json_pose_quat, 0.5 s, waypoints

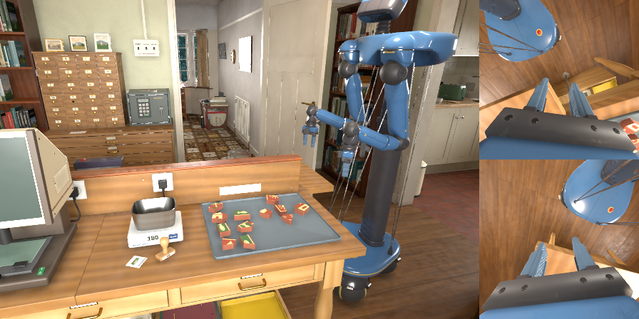R 270 -252 94, 0 0 -100, -57 82 0, 50. L 270 247 95, 0 0 -100, 49 87 0, 42. Base. Camera 986 1502 642, -13 -93 -34, -99 14 0
{"right": {"position": [0.270, -0.252, 0.094], "rotation": [0.002, -0.296, 0.955, -0.001], "gripper": 0.050}, "left": {"position": [0.270, 0.247, 0.095], "rotation": [0.000, 0.251, 0.968, 0.000], "gripper": 0.042}, "base": [0.000, 0.000, 0.000]}

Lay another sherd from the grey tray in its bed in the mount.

{"right": {"position": [0.270, -0.251, 0.095]}, "left": {"position": [0.270, 0.248, 0.094]}, "base": [-0.011, 0.130, -0.035]}
